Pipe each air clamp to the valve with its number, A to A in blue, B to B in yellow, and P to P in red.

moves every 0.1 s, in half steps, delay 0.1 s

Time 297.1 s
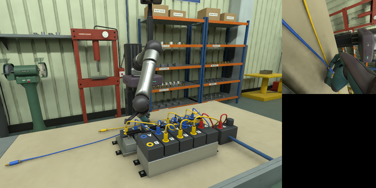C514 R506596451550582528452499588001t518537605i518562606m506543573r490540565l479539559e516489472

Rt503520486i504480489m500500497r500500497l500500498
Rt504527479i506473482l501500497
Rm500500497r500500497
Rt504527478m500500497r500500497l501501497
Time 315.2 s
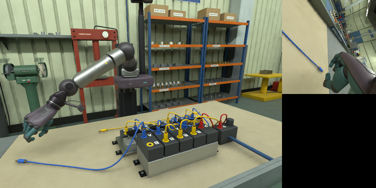C514 R389577379448586504483494402010t517529607i517565608m506544574r490540566l479539560e477497460

R437556464516488525500
R451558474
R470552483
R487532494
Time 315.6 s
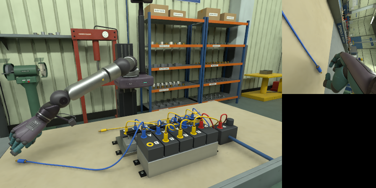C514 R380586374439579508488501401010t517529607i517565608m506544574r490540566l479539560e470515459

hold
R500502502
hold
hold
hold
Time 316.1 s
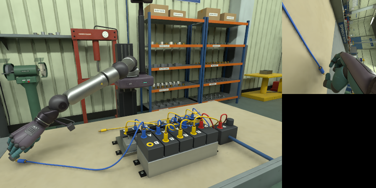C514 R380588373439579507488500401010t517529607i517565608m506544574r490540566l479539560e468517459

hold
R503494505
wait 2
R502496502
hold
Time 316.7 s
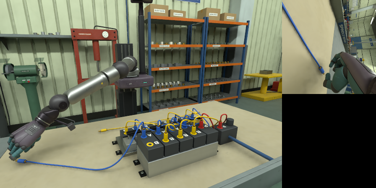C514 R380588373439579507488500401010t517529607i517565608m506544574r490540566l479539560e469517459

hold
R500512502500502502500
R500528500500504502500
R500540500500506502500
R500542502
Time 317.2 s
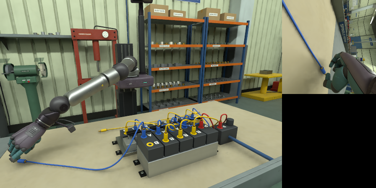C514 R380591373439579508487500401010t517529607i517565608m506544574r490540566l479539560e468521459

R500534502
R500526502
hold
hold
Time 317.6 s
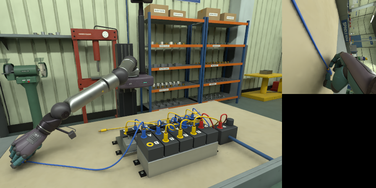C514 R379596373439579509486500401010t517529606i517565608m506544574r490540566l479539560e467526460

R502502502
hold
Ri500499500
Rt501500500
Rt501504500i501495500
hold
Rt500504500
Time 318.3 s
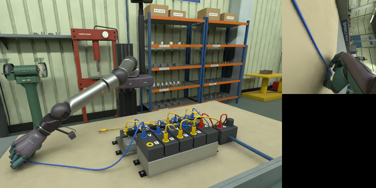C514 R379596373439579509486500401007t517531606i518563608m506544574r490540566l479539560e467526460

Ri500495500
Rt500502500
Rt500498500i500498500
Rt502510494i502490494m500500498r500500499l500500499
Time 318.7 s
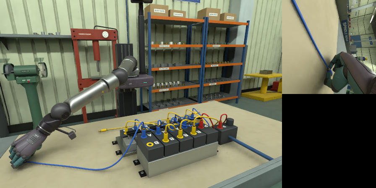C514 R380596373439579508486499401003t517533606i518559608m506544574r490540566l479539560e467526460

Rt503522486i504480486m500500497r500500497l500500497
Rt505530479i507475479m500500497
Rm500500497r500500497l501500497
Rt505530477i507472478m500500497r500500497l501501498
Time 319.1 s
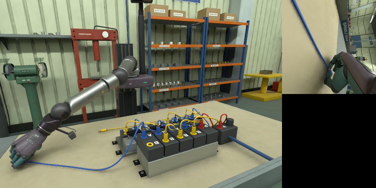C514 R380596373439579509486500401002t517535606i519558607m507544571r490540563l479539557e467526460

Ri507472477m500500497l501501498
Rm500500497r500500497l500500498
hold
R499498504m500500497r500500497l500500498
R499494504
